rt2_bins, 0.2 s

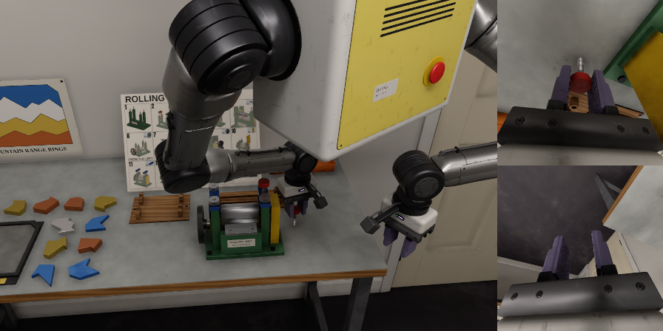R -92 -102 189, -1 0 -100, 100 5 -1, 32. L 229 -105 58, 0 -1 -100, 28 96 -1, 26. Base. Camera -422 521 830, 66 -48 -57, -59 -81 -1

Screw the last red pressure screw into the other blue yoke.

0 128 128 128 128 128 128 167 128 129 142 128 128 128 252 128 128 128
